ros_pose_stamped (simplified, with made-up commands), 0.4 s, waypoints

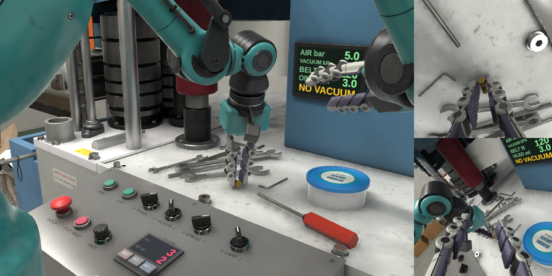R 611 -171 222, 33 90 -28, 54 -43 -73, 44. L 619 17 27, 13 21 -97, -86 50 -1, 13. Camera -18 -488 354, 70 65 -29, 68 -74 -1
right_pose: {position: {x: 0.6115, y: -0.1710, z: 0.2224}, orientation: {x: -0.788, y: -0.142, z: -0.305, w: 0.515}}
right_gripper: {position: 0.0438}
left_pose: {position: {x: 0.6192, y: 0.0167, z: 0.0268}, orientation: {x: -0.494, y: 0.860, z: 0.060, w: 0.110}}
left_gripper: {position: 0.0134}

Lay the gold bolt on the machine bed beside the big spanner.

left_pose: {position: {x: 0.6188, y: 0.0164, z: 0.0211}, orientation: {x: -0.494, y: 0.860, z: 0.061, w: 0.111}}
left_gripper: {position: 0.0255}
